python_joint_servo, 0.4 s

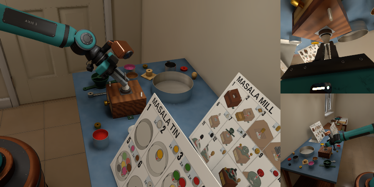R joints 8 -5 120 -44 30 61, 701 -166 126, 58 -43 -69, 59 81 0, 18. Camera 364 -1056 747, 34 74 -58, 91 -41 1
arm.servo_j([0.137, -0.080, 2.093, -0.776, 0.515, 1.062])
arm.gripper.move(0.018)

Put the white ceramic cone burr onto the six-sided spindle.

arm.servo_j([0.137, -0.069, 2.117, -0.819, 0.490, 1.112])
arm.gripper.move(0.000)
